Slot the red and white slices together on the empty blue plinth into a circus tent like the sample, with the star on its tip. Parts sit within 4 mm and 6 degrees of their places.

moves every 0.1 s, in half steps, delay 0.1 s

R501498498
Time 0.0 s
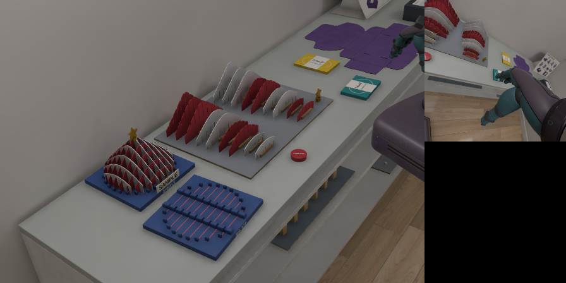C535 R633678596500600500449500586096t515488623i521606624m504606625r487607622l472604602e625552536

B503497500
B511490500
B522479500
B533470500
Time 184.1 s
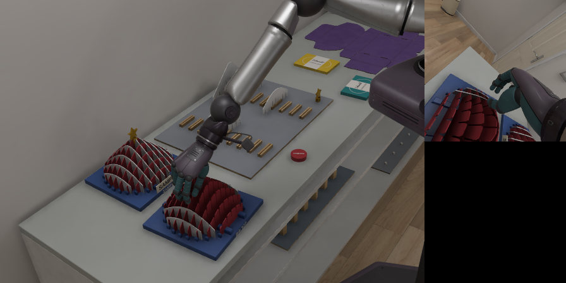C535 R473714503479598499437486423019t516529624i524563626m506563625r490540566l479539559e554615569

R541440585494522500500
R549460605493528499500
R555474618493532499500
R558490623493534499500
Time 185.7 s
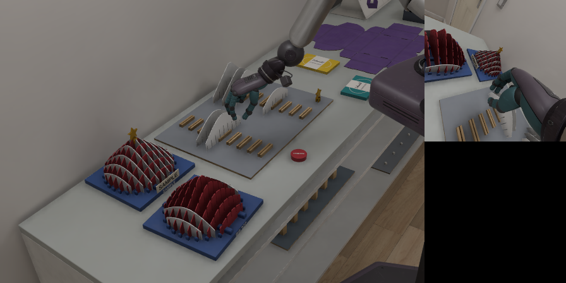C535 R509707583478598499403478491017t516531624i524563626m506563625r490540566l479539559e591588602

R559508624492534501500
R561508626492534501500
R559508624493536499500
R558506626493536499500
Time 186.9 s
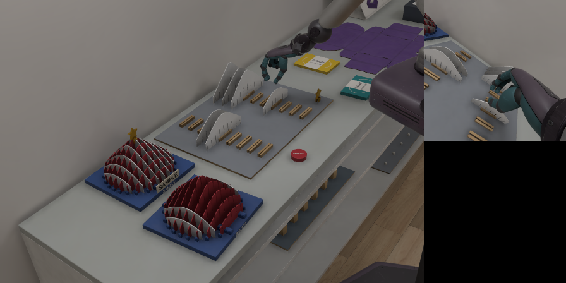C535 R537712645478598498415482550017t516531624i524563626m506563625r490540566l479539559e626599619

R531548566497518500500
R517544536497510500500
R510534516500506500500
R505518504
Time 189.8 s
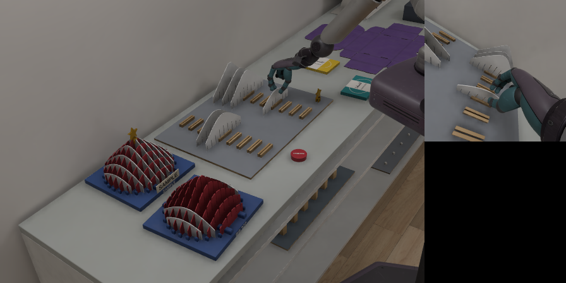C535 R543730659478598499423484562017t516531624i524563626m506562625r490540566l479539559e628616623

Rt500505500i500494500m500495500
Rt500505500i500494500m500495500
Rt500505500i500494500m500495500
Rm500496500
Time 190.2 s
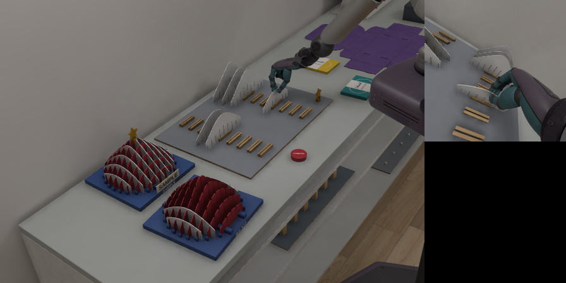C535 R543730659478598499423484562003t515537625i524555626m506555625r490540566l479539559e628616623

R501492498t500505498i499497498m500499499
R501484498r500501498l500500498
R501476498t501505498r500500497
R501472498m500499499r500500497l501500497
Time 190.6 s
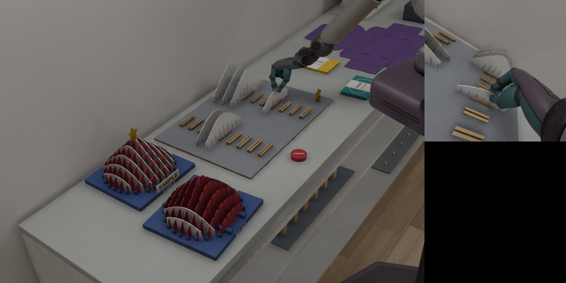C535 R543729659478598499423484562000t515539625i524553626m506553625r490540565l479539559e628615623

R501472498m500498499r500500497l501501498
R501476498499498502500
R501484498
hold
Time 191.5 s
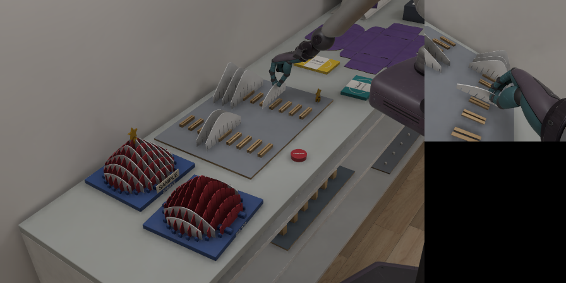C535 R543724659478597498423484561000t515539624i524553625m506554625r490540561l479540556e630611623

R483466459500514500500
R470456427498524499500
R461456404496534499500
R454460387496540499500
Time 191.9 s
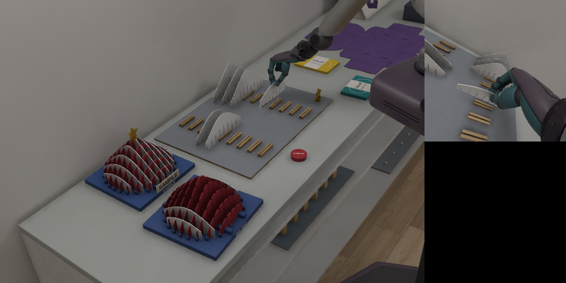C535 R541720653477597499427484567000t515539624i524553625m506554625r490540561l479540556e619601619

R454466379497544497500
R452472375497546497500
R452478372497548497500
R452480372497548497500
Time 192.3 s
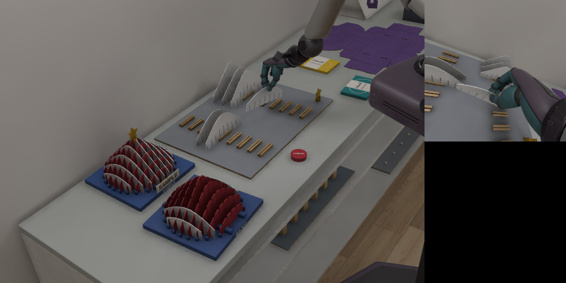C535 R532714633478597502446486583000t515539624i524553625m506554625r490540561l479540556e591586601

R452480372497546497500
R450480371495546496500e416480365
R450480368494546498500
R450482368494546498500
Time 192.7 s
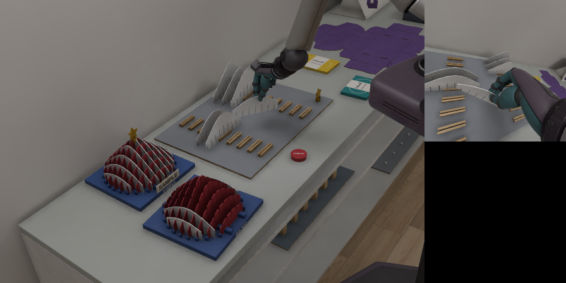C535 R523711612479598506471488595000t515539624i524553625m506554625r490540561l479540556e572581578

R450482368494546498500
R450484368494546498500
R450484368494546498500
R450484368494546498500
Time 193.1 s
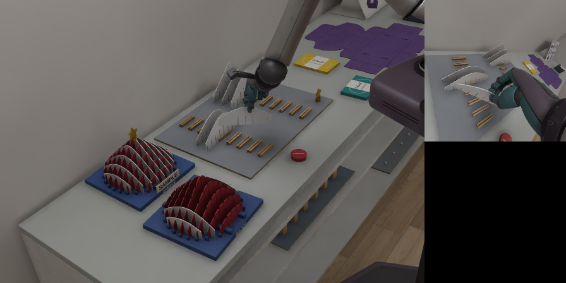C535 R516708593481598508495491599000t515539624i524553625m506554625r490540561l479540556e565580562

R450482368494546498500
R451480369494546498500
R451480369493546499500i500499500r500501499l500500499
R453484370494544500500
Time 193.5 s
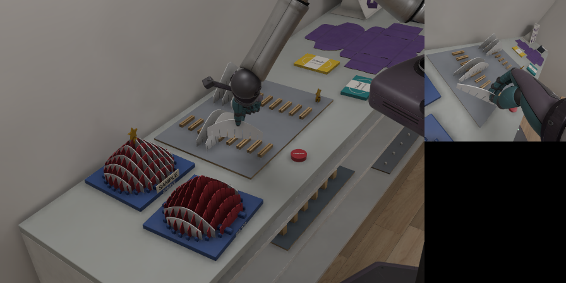C535 R505705568485598510526494596000t515539624i524553625m506554625r490540561l479540556e559586553

R452488372494544500500
R452494378496544499500
R454502384496542499500
R462514402496534499500
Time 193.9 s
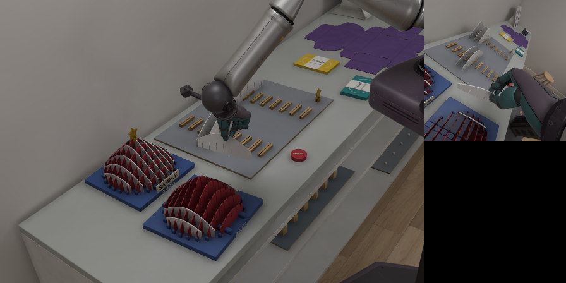C535 R498703549488599511547496588000t515539624i524553626m506554625r490541560l479540555e553596543

R473526424497526500500
R485528456497516500500
R494526476
R499516492499504502500
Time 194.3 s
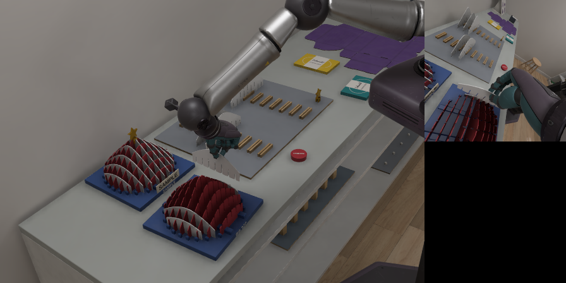C535 R491706532491599511565497576000t515539624i524553626m506554625r490541560l479540555e548610534

hold
hold
hold
hold
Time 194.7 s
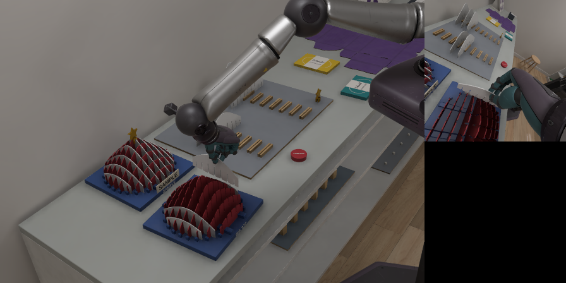C535 R490709531491599510566498575000t515539624i524553626m506554625r490541560l479540555e548612533

hold
R503498503
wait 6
R504498498503492497500
R503500497505484497500
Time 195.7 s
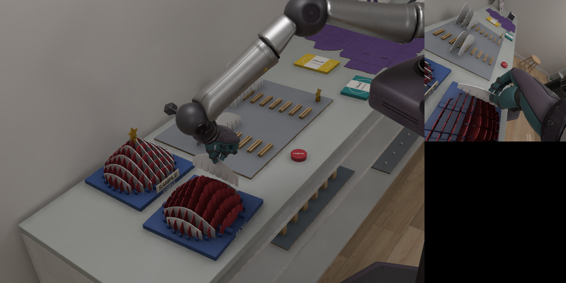C535 R490709531491599510566498575000t515539624i524553626m506554625r490541560l479540555e548612533

R504504495508480494500i499497499
R504504495507480495500
R503506497505486497500
R501506498
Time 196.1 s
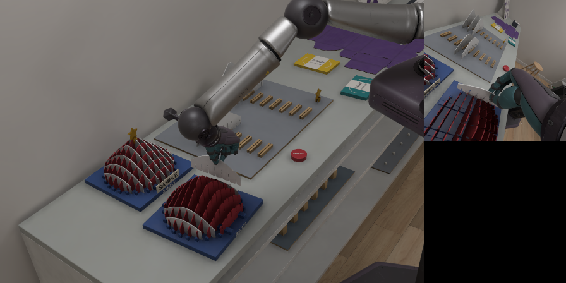C535 R491709531493599513558494581000t515539624i524553626m506554625r490541560l479540555e548613531

R503510500
R503512500
R503516500
R503520500
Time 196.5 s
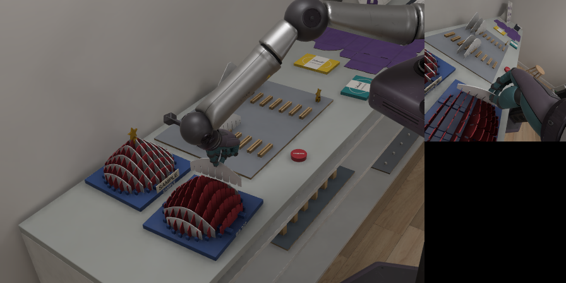C535 R490711530493599514556492583000t515539624i524553626m506554625r490541560l479540555e548614530

R503526500
R503530500e498528487
R501534498e499532486
R501534498e498534487
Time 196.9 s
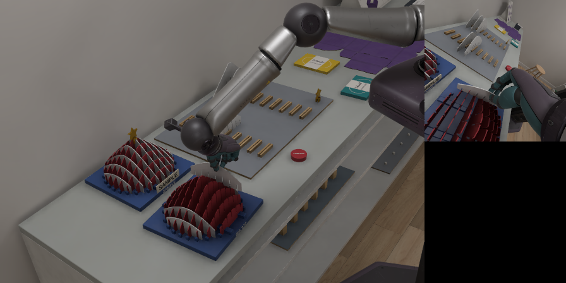C535 R490715530493599514556492583000t515539624i524553626m506554625r490541560l479540555e547618530

R504536498e498534487
R503534500e499534492
R504534501
R503532503
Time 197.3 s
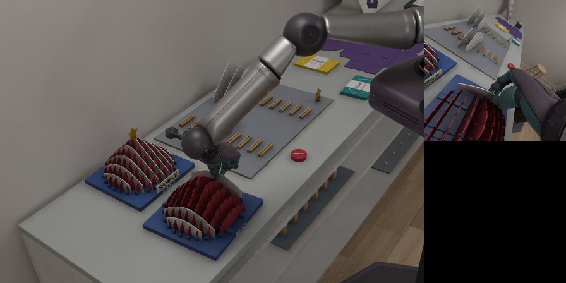C535 R490722530493599514556492583000t515539624i524553626m506554625r490541560l479540555e547623528

R503522503
hold
hold
hold
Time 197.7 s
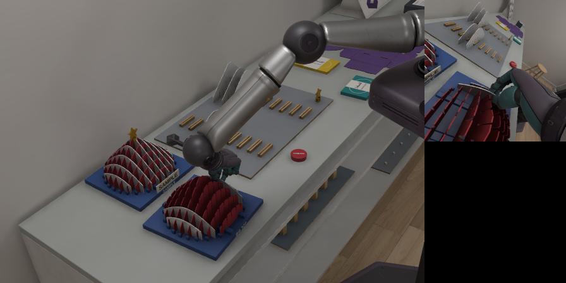C535 R490726531493599514556492583000t515539624i524553626m506554625r490541560l479540555e547627528

Rt500503499i500499499m500499499
Rt500501500i500499500m500499500
Rt500499500i500501500m500501500
Rt500497500i500503500m500503500
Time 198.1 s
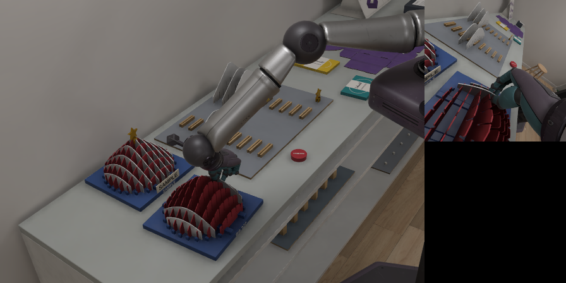C535 R490727531493599514556492583000t515539625i524553626m507554625r490541560l479540555e547627528

Rt500495500i500506500m500506500
Rt500492500i500509500m500508500r500500502l500500502
Rt500495500l500499503
Rr499500503
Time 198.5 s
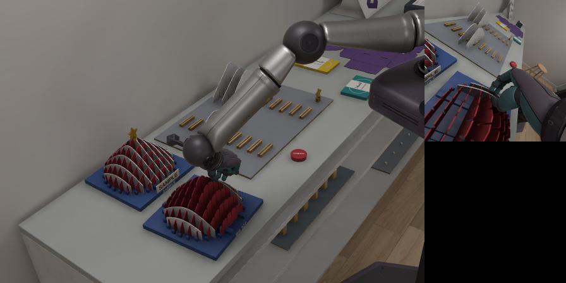C535 R490726531493599514556492583013t515532625i524561626m506561625r490541561l479540556e547627528

Ri500501500l500499503
Rr500500502
Rr500500502
hold
Rr500499501
Rr500499501
R503496500
R503486500
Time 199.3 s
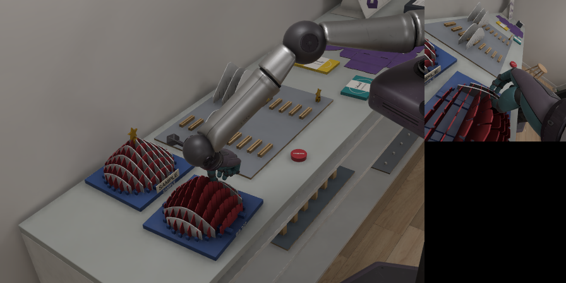C535 R490726531493599514556492583017t515531624i524563626m506563625r490540566l478539559e547627528

R503474500
R503450500
R503432503501498498500
R503420515500490497500
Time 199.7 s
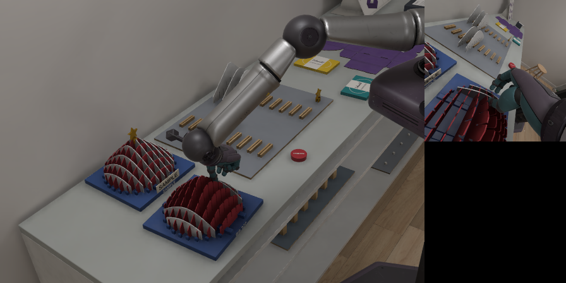C535 R490721531493599514556492583017t515531624i524563626m506563625r490540566l478539559e547623528

R504422529501484496500
R504434545502476494500
R504450556504470493500
R504468566505462491500e511446528
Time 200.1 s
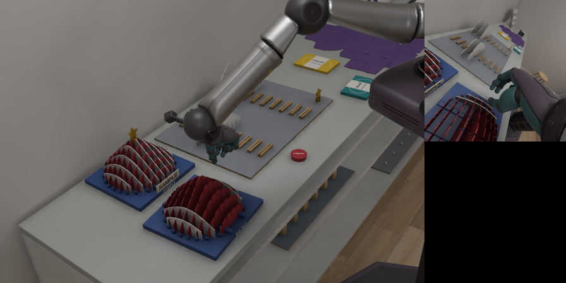C535 R490709536494599514547490588017t515531624i524563626m506563625r490540566l478539559e548611533

R504480575506458490500e511452528
R505488578505456488500
R505496580505456488500
R505502580505456488500
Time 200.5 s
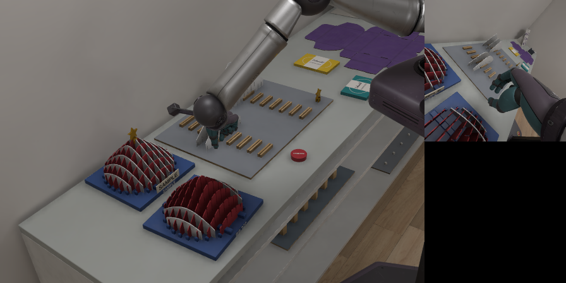C535 R491706547496599516526486596017t515531624i524563626m506563625r490540566l478539559e550602538

R505506580506456490500
R505508580506456490500
R504510582505454491500
R504512582505454491500
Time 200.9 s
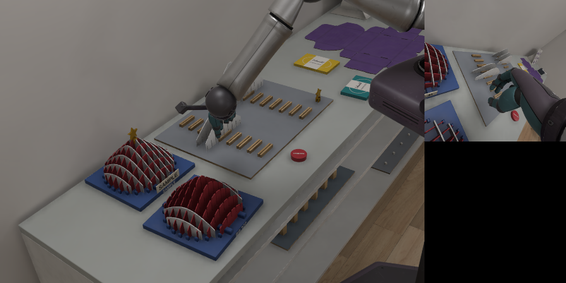C535 R491707563499598518496482598017t515531624i524563626m506563625r490540566l478539559e552597545

R505512583506454490500
R505512580506456490500
R505512580505456488500
R505510580503456490500e513488534
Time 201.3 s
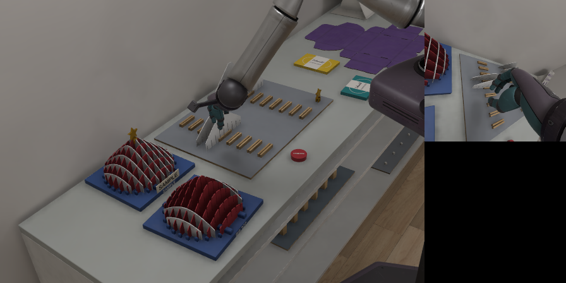C535 R491710578500598521468480593017t515531624i524563626m506563625r490540566l478539559e555594552

R506512582503454490500
R505512580505454491500
R505514580505456491500
R505516578505458491500
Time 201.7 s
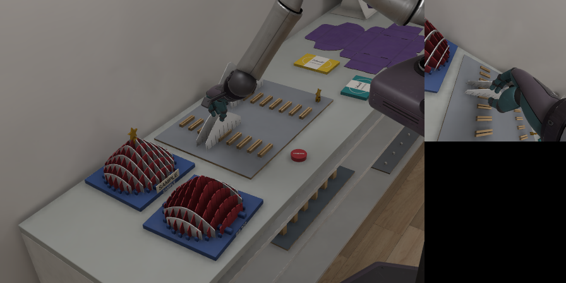C535 R491712592500597524443481580017t515531624i524563626m506563625r490540566l478539559e557592559

R506518573505458491500
R506518563505464491500
R507516553504470493500
R504514538501480496500
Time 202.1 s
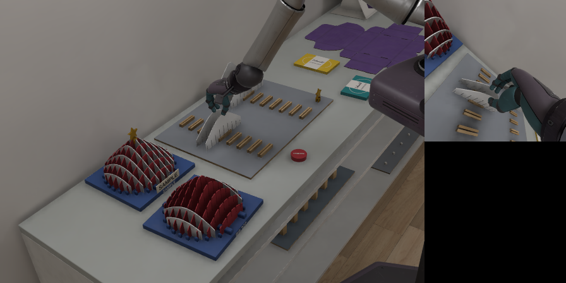C535 R492715604500596526425483563017t515531624i524563626m506563625r490540566l478539559e559593566

R503512524501486498500
R502508513
hold
hold
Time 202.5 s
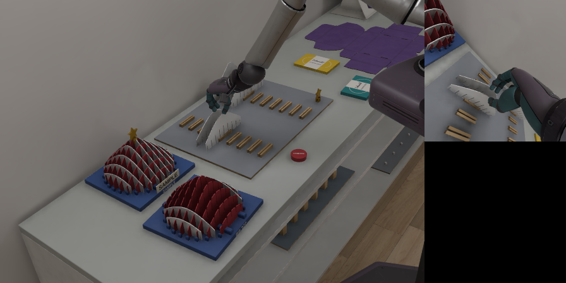C535 R492718609500596527419484557017t515531624i524563626m506563625r490540566l478539559e560595570

hold
R503498500500500500500
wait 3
R501508498
R501520498
R501528498
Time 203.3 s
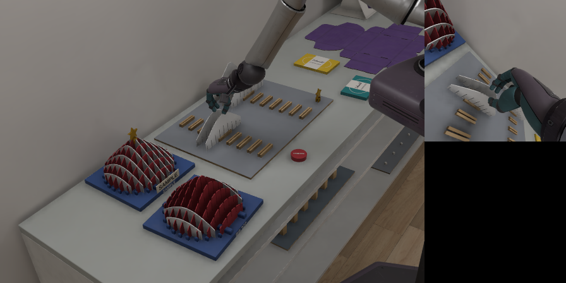C535 R492718609500596527419484557017t515531624i524563626m506563625r490540566l478539559e560596570

R503530500
R506526500
R506520500
R504512498
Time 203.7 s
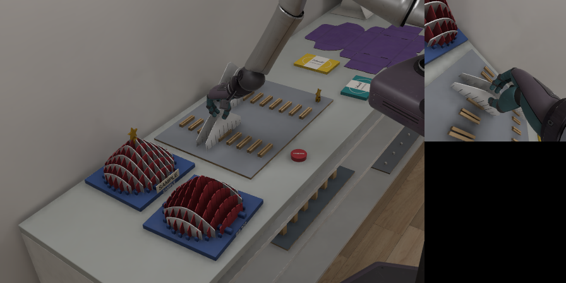C535 R492723609500596527419484557017t515531624i524563626m506563625r490540566l478539559e558600571

hold
hold
Rt500505500i500494500m500495500
hold
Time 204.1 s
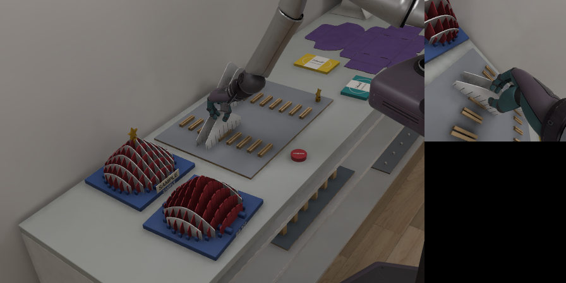C535 R492725609500596527419484557017t515531624i524563626m506563625r490540566l478539559e558601571

Rt500505500i499494500m500495500
Rt500505500i499494500m500495500
Rt500505500i500494500m500495500
Rt500505500i500494499m500495500
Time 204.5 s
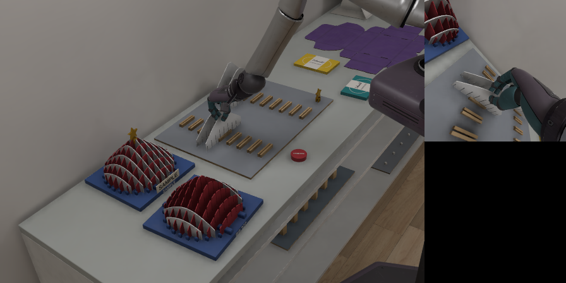C535 R492725609500596527419484557004t515537625i524556626m507557625r490540566l478539559e558601571

R503496500t500501499i500498499m500499500
R503490500t500505498i499497499m500499499r500500498l501500499
R503482500r500500497l501501498
R503474500t501506498i499496499m500498499r500500497l501500497
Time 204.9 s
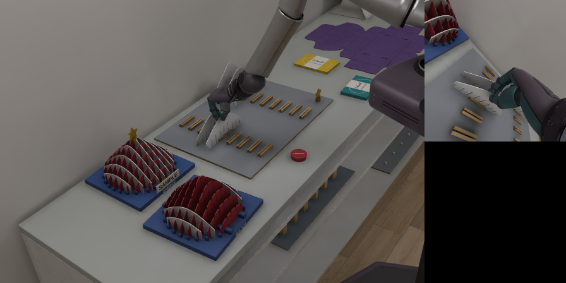C535 R492725609500596527419484557000t515538625i524553626m507554626r490540566l478539559e558601571

R503472500r500500497
R504474498r500501498l500501498
R503476500
hold
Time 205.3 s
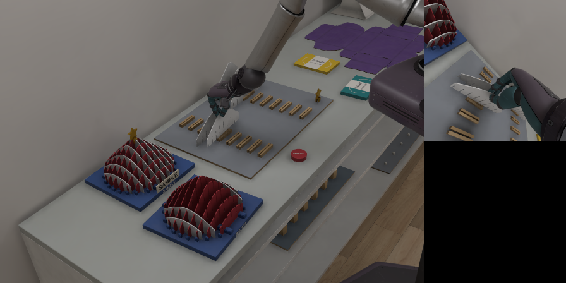C535 R492721609500596527419484557000t515539624i524552626m507554625r490540562l479539556e559598571

hold
R503496497
hold
hold
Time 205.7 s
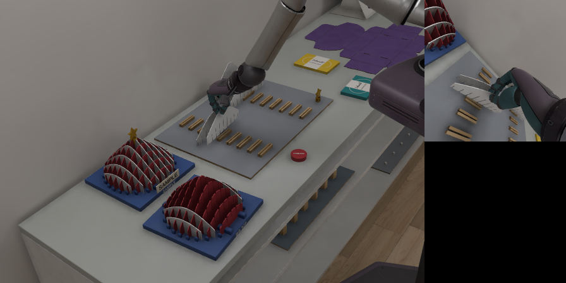C535 R492719609500596527419484557000t515539624i524552626m507554625r490541561l479540555e559596570

R503498500
hold
R503492500
R503484500
R503464497500498500500
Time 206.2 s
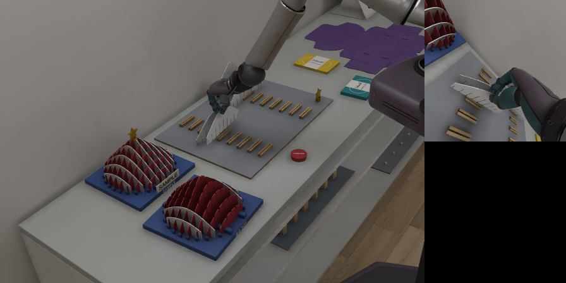C535 R492718609500596527419484557000t515539624i524552626m507554625r490541561l479540555e559596570

R502444494
R501426483500492500500
R497414466500484500500
R494416442501474498500
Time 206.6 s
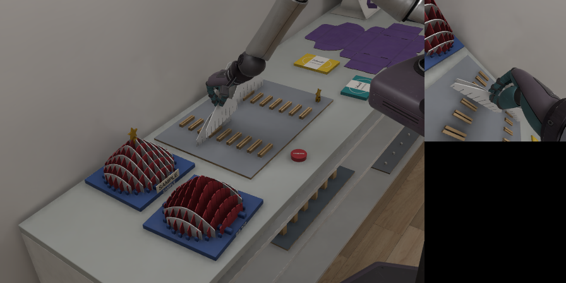C535 R492709607499596527418484555000t515539624i524552626m507554625r490541561l479540555e562589568

R491426421501466498500
R490440407500460497500
R488454403500456497500
R488466400501454496500
